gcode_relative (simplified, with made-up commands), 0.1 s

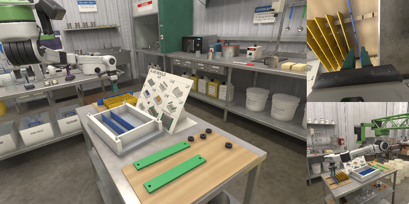R 784 365 98, 0 0 -100, 2 100 0, 21. Base. Camera 385 -888 526, 46 79 -39, 85 -53 -7

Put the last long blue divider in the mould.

G91 G1 X0.1 Y0.2 Z-7.7
